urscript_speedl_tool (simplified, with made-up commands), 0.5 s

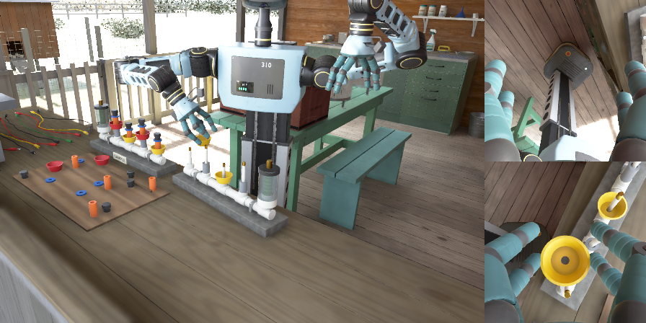R -106 402 1127, 63 76 -18, -28 1 -96, 49, tips 18 -33 131, 19 32 131, -19 33 131, -19 -33 131. L 311 211 1018, 0 100 0, -93 0 -38, 112, tips 19 66 131, 19 -66 131, -19 -66 131, -19 66 131. Base. Camera 1465, 1 40 92, 100 -3 0

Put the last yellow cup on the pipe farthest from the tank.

right: speedl(in_tool([-0.037, 0.002, -0.027, 0.00, 0.00, 0.00]), a=5)
right: rq_move(143)
right: set_thumb([0.000, 0.000, 0.000])
right: set_index([0.000, 0.000, 0.000])
right: set_middle([0.000, 0.000, 0.000])
right: set_ring([0.000, 0.000, 0.000])
left: speedl(in_tool([0.001, 0.000, 0.000, 0.00, 0.00, 0.00]), a=5)
left: rq_move(0)
left: set_thumb([0.000, 0.000, 0.000])
left: set_index([0.000, 0.000, 0.000])
left: set_middle([0.000, 0.000, 0.000])
left: set_ring([0.000, 0.000, 0.000])
set_base([0.000, 0.000, 0.000])
